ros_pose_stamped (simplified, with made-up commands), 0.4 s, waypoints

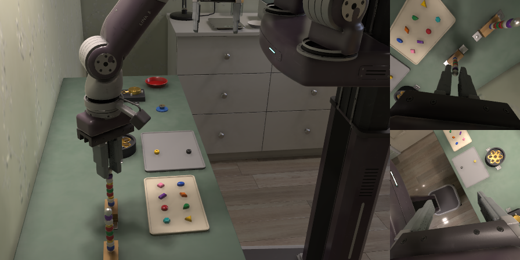R 280 -45 290, 6 43 -90, 98 -21 -4, 94. L 525 364 115, -1 0 -100, 76 66 -1, 19. Base. Camera 423 1107 582, -8 -89 -46, -100 7 3
right_pose: {position: {x: 0.2804, y: -0.0454, z: 0.2905}, orientation: {x: -0.760, y: -0.611, z: -0.161, w: 0.154}}
right_gripper: {position: 0.0940}
left_pose: {position: {x: 0.5252, y: 0.3641, z: 0.1152}, orientation: {x: -0.415, y: -0.910, z: 0.001, w: 0.004}}
left_gripper: {position: 0.0188}
base: {forward: 0.0000, left: 0.0000, turn_left: 0.000}

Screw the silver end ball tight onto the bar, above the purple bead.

right_pose: {position: {x: 0.2804, y: -0.0454, z: 0.2905}, orientation: {x: -0.760, y: -0.611, z: -0.160, w: 0.154}}
left_pose: {position: {x: 0.5250, y: 0.3643, z: 0.1152}, orientation: {x: 0.023, y: -1.000, z: 0.002, w: 0.005}}
base: {forward: -0.0001, left: -0.0001, turn_left: 0.000}
